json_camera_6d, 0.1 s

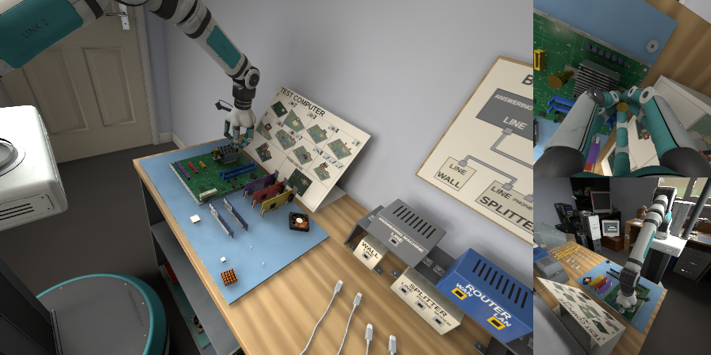R -107 -130 938, -17 77 62, 97 3 22, 13, tips 0 -14 146, 14 -5 145, 9 12 145, -9 12 146, -13 -4 146. Base. Camera 581, 17 -76 -62
{"arm": {"position": [-0.107, -0.130, 0.938], "rotation": [-0.147, -0.643, 0.752, 0.975, 0.035, 0.220], "gripper": 0.013, "thumb": [0.000, -0.014, 0.146], "index": [0.014, -0.005, 0.145], "middle": [0.009, 0.012, 0.145], "ring": [-0.009, 0.012, 0.146], "little": [-0.013, -0.004, 0.146]}, "base": [0.000, 0.000, 0.000]}

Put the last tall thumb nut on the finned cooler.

{"arm": {"position": [-0.107, -0.129, 0.938], "rotation": [0.315, -0.554, 0.771, 0.934, 0.326, -0.148], "gripper": 0.000, "thumb": [0.000, -0.001, 0.139], "index": [-0.004, 0.000, 0.135], "middle": [-0.002, -0.001, 0.135], "ring": [0.003, -0.002, 0.135], "little": [0.005, 0.001, 0.134]}, "base": [0.000, 0.000, 0.000]}
